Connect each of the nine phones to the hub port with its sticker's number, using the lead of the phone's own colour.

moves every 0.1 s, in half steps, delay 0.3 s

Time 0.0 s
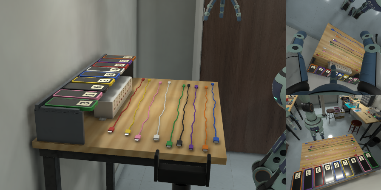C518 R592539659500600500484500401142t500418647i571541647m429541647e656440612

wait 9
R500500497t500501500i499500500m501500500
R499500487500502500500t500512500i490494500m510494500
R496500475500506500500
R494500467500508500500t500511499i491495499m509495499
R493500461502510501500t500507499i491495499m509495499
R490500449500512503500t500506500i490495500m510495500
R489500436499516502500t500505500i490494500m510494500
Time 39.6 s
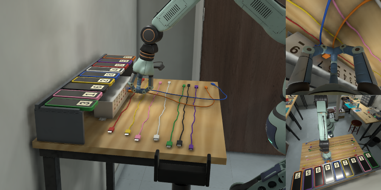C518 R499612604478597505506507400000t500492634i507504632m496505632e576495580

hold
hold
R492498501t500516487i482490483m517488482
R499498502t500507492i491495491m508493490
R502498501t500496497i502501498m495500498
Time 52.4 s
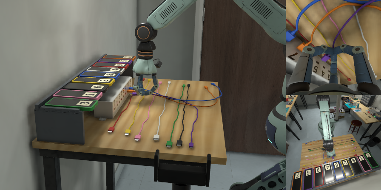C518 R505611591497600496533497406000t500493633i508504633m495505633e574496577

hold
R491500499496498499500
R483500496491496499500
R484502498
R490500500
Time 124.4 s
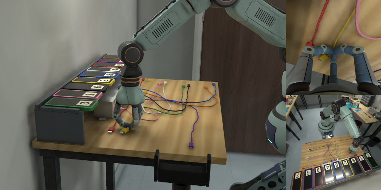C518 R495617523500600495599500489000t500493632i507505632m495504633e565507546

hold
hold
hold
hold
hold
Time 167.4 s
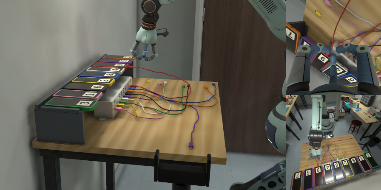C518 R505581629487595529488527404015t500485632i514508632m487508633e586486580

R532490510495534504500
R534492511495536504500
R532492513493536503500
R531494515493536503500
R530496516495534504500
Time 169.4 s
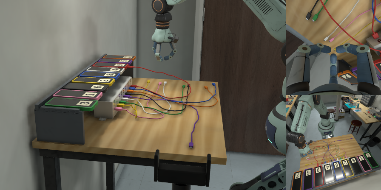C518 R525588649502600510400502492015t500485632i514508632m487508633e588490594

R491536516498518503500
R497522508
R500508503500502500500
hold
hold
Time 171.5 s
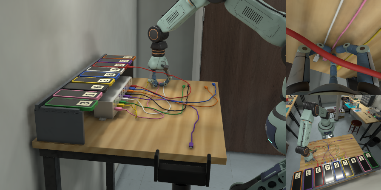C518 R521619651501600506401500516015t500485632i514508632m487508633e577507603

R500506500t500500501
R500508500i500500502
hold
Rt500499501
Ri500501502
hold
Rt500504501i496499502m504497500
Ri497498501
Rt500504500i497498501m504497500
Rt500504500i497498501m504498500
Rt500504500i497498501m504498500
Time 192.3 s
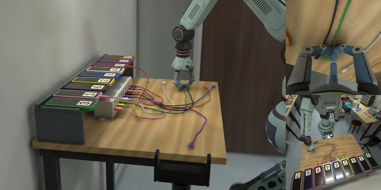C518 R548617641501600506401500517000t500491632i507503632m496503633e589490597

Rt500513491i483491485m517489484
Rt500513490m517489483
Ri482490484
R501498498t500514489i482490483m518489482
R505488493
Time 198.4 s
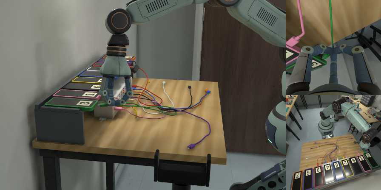C518 R482591505494597477535480408000t500491633i506503633m496503633e566507544

R493500500
R492500501
R492500501
R492500501
R492500501
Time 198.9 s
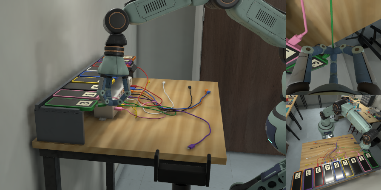C518 R481591505495597477534480408000t500491633i506503633m496503633e565509543

R493500500
R493500495499508502500
R497500490500516503500
R496500488500518503500
R496502488500520503500t500515488i481489481m519488480
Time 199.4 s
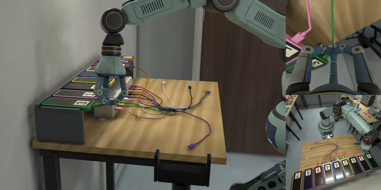C518 R479591505495597477534480408000t500491633i506503633m496503633e564511543

R495502489500520503500i480489481m520487479
R493502490499518504500t500516487i479488479m521487478
R493502493499512502500
R497500498
hold
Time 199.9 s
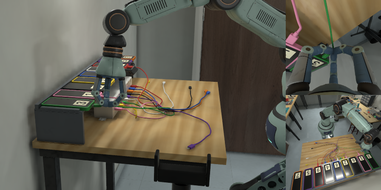C518 R478592503489597479519481404000t500491633i506503633m496503633e565509542

hold
R492500504
R487500505
R485500504
R485500504
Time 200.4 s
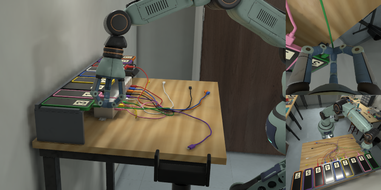C518 R477592502487597479514480403000t500491633i506503633m496503633e565509541

R488500504
hold
Rt500516487
hold
hold
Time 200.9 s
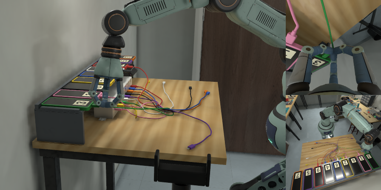C518 R476592502487597479514480403000t500491633i506503633m496504633e564511541

R494500501t500511491i485492486m515490485
R499500502t500501497i497498495m502498495
R502500501t500494499i506504499m492503499
R503498500t500493500i507504500m490504500
R503496500t500493501i508505501
R504494501t500497501i504502501
R505486503m499501500
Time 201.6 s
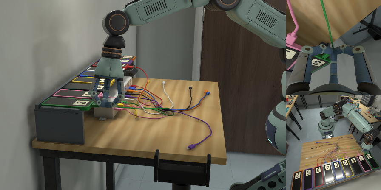C518 R476592502487597479514480403001t500490631i508504631m494504632e565509542

R507478505
R509474504i499500500
R514474505
R522472511500502500500
R529472521500506500500
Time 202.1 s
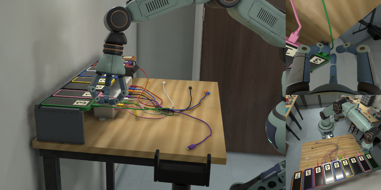C518 R478588503487597479514480403016t500484633i514508632m486508633e566507542

R539472535501510498500
R549474549502516497500
R557478562502522497500
R563484574501526496500
R566486581501526496500
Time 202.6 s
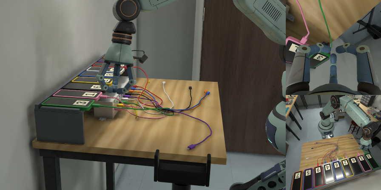C518 R485581508486597479510481402015t500484633i513508632m487508633e573497546

R564488579502528494500
R562490578502530494500
R560492582503530495500
R555492585503530495500
R549492591502532494500
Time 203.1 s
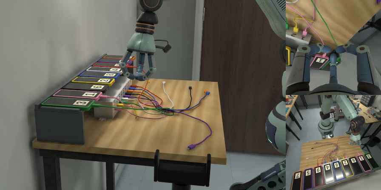C518 R501576528484597484485481403015t500484633i513508632m487508633e589481555

R542494593502532494500
R535496596502532494500
R527498597502532494500
R522498601502534494500
R517500600503534495500
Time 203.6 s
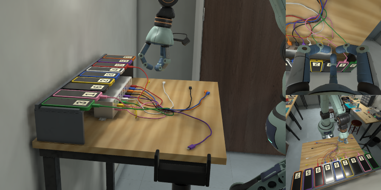C518 R516574552484598489456483412015t500484633i513508632m487508633e603473562

R515500601503534495500
R515500601503534495500
R516502602503532495500
R512504601502532494500
R506506602502534494500
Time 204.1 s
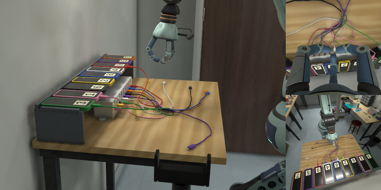C518 R522574580486599495430487430015t500484633i513508632m487508633e606472567

R501512603503534495500
R494518599503532495500
R485524597503532495500
R480528598503532495500
R475530595502530497500
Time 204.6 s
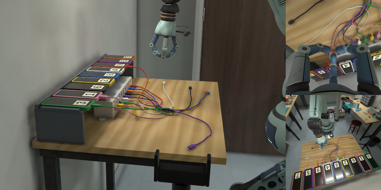C518 R524575608490600500411491455015t500484633i513508632m487508633e601475575

R470534591502530497500
R468536590502528497500
R469536589502526497500
R474532582504524498500
R476530572504520498500
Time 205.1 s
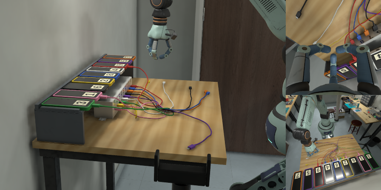C518 R518583635496600503401496483015t500484633i513508632m487508633e588487589

R480528559503516500500
R483528549501514498500
R488528538501510498500
R490530527502506501500
R495518514
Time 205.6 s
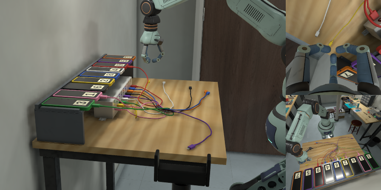C518 R511592656500600505400499504015t500484633i513508632m487508633e578505603

hold
hold
hold
hold
R497518493
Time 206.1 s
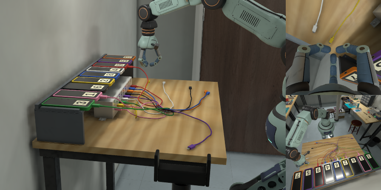C518 R509598663500600505400500510015t500484633i513508632m487508633e576513607

R495538489
R494548488500502500500
R496552488
R499550492
R499542494
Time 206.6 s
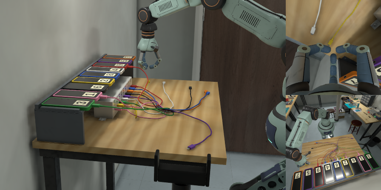C518 R509602661500600506400499510015t500484633i513508632m487508633e575514607

R498536496
R498530499
R500524500
R500518500
R500516500
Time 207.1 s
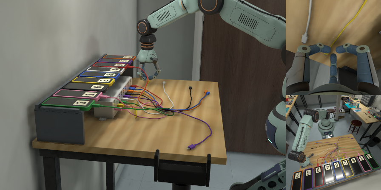C518 R508614659500600506401500511015t500484633i513508632m487508633e572518607

R500514500
hold
hold
Rt500505500i497498501m504497500
hold
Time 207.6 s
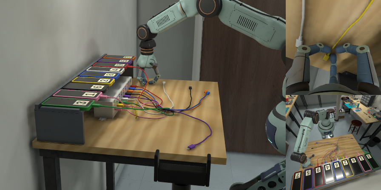C518 R508619659500600506401499511015t500484632i513508632m487508633e572521608

Ri497498501m504497500
Rt500504501i496498501m505498500
Rt500504501i496498501m505498500
Rt500505500i496497500m505497500
Rt500506500i496497500m505497500
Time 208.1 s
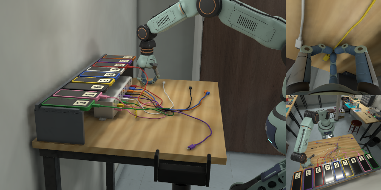C518 R508619659500600506401499511007t500489632i510506632m490505633e572521608

Rt500501499i495496499m505496499
Rt500504497i495497496m505496496
Rt500511491i486492488m514491487
Rt500518486i480489480m520488479
R500506500t500519485i478487478m523486476
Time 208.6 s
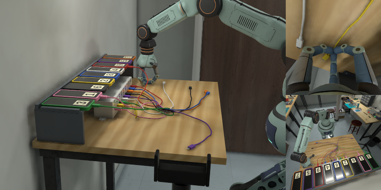C518 R508619659500600506401499511002t500491634i508505634m494504635e572520608

hold
Rm522486477
hold
hold
R500498500
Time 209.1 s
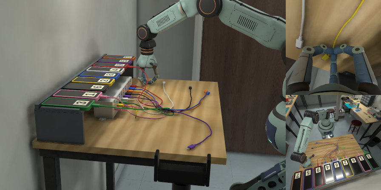C518 R508619659500600506401499511000t500492633i507504633m494505634e572520608

R500492500
R500484500
R500478500
R500474500
R500472500
R500480500
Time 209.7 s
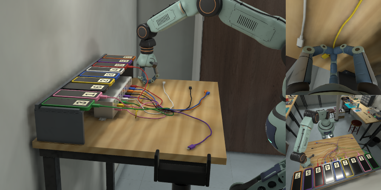C518 R508617659500600506401499511000t500492633i507504633m494505634e572519608

hold
hold
hold
R512494496
R526488491500496500500
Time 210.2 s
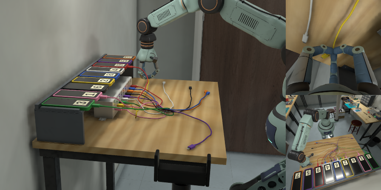C518 R508612659500600506401499511000t500492633i507504633m494505634e573517607

R536480487500488500500
R542478483500482500500
R549472476500474500500
R556468466502466501500
R557466457502464501500
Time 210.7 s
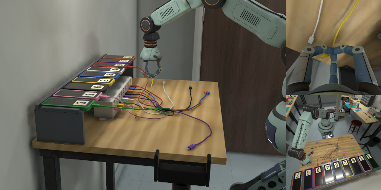C518 R513610657500600506400499506000t500492633i507504633m494505634e576510605

R552466451500464500500
R547468447500462500500
R541472446499462502500
R536474445499462502500
R532474444500462500500
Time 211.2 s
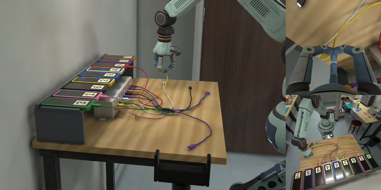C518 R527601647496600507403498476000t500493633i507504633m494505634e587492596

R527476441500462500500
R521478439500462500500
R514478439500462500500
R509480438499462502500
R503484436500462503500
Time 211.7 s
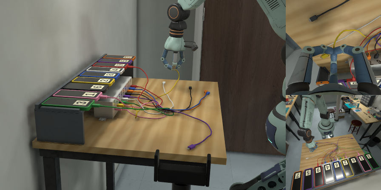C518 R537594632493600505418497443000t500493633i507504633m494505634e597480585

R498486437500462503500
R491486437500464500500
R485488438500462500500
R481490437499462502500
R478492438499464502500
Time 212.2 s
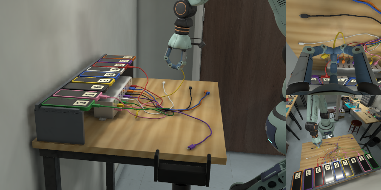C518 R539589615489599503444497417000t500493633i507504633m494504634e605473576

R477494439500464503500
R472494439500462503500
R469494439499462502500
R464496440499462502500
R459500444500462503500
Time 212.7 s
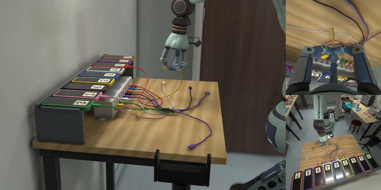C518 R534586597487599500476497403000t500493633i507504633m494504634e606472571

R453502445500462503500
R446504452499464502500
R437508458499462502500
R428512466500462503500
R424516473500464503500
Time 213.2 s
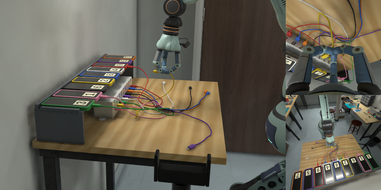C518 R523585581487599496513498401000t500493633i507504633m494504634e602474568

R427516482500472503500
R434514490500480503500
R445512495
R456510500499496502500
R466508503
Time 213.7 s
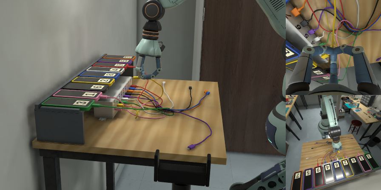C518 R504589572488599492544499410000t500493633i507504633m494504634e587483568

R475506504
R486504502
hold
hold
hold
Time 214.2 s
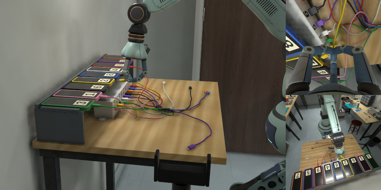C518 R492591572488599491549498413000t500493633i507504633m494504634e578491569

R494500491497498498500
R487500484493498493500
R488502489495498494500
R492500497
R494498501
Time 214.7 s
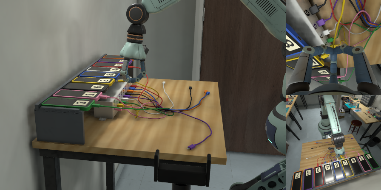C518 R491592571488599490550497413000t500493633i507504633m494504634e577492569

R494500501
R492502501
R493500500500502500500
R497500498500510503500
R497500493500518503500
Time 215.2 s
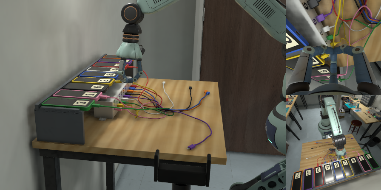C518 R489592570491599488550494414000t500493633i507504633m494504634e574495569

R497500490500522503500
R497502490500522503500
R495502489500522503500
R493500490499524502500
R493500490499524502500
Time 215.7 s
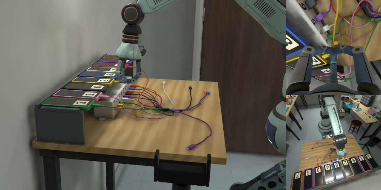C518 R488592569488599489540495409000t500493633i507504633m494504634e575494568

R493500490500522503500
hold
hold
R494500501500502500500
hold
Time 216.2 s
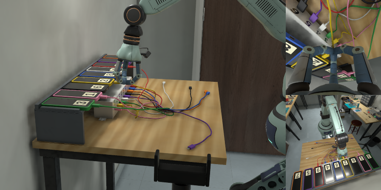C518 R488592566484598492520495402000t500493633i507504633m494505634e576493567

hold
hold
hold
hold
R492502501
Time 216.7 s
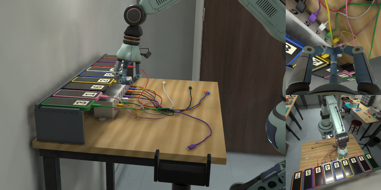C518 R487592566484598492518495402000t500493633i507504633m494505634e576493566

R488502504
R485502504
R486500502
R489500502
R489500502
hold
R489500502
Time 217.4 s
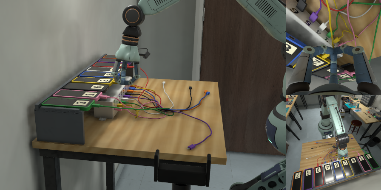C518 R486592566484598492518495402000t500493633i507505633m494505634e575494566

Rt500517486i479487479
R494500501t500511490i485491485m516490484
R497500500t500500496i496497494m503497494
R500500500t500493499i505502499m494502498
R500500500t500492500i507504500m492503500
R500496500t500492501i507505501m491504501
R503494500t500496501i504503501m495502501
R506486502t500499500i501501500m499501500
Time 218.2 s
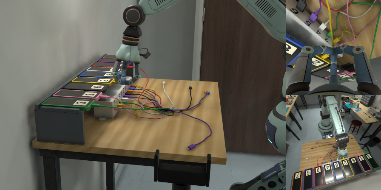C518 R487592566484598492518495402001t500491631i508504631m494505632e575493566

R509478501t500501500
R512474501
R516472502
R523470506500504500500
R534470511498510499500
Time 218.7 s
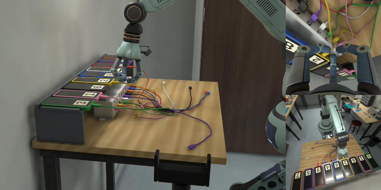C518 R488589566484598492518495402016t500484633i514508632m486508632e577491566

R548470522500520497500
R560470530500530497500
R563474535500534497500
R563482539500536497500
R562486541499536494500
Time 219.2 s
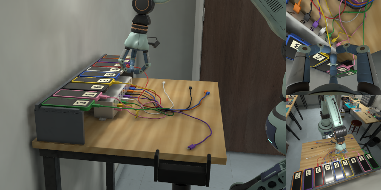C518 R496581569484598493509495401015t500485633i514508632m487508632e585484567

R559488542499536494500
R555490544500536497500
R549492545500536497500
R545492547501536496500
R543494550499536494500
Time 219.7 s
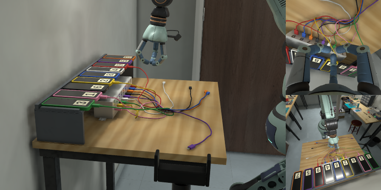C518 R513576580485599497475494403015t500485633i514508632m487508632e599475568

R539496552498536496500
R536498553500538497500
R532498555501538496500
R531500556501536496500
R530504558500536497500
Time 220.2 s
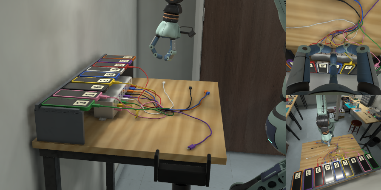C518 R526574594487599501443493418015t500485633i514508632m487508632e607471569

R531508556500536497500
R532514555500536497500
R532518555501538496500
R535522554501538496500
R536526553500536497500
